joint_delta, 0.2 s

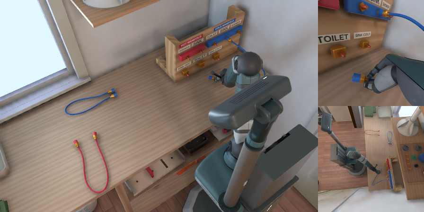R joints 36 29 124 -21 45, 531 -297 33, 50 16 -85, 34 -94 2, 0, tips 15 36 124, 16 57 125, 7 44 64. Torso joints 537. Base. Camera -252 579 1273, 53 -31 -79, -57 -82 -5

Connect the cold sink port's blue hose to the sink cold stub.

R506516525412571500t502511497i501491497m500500499
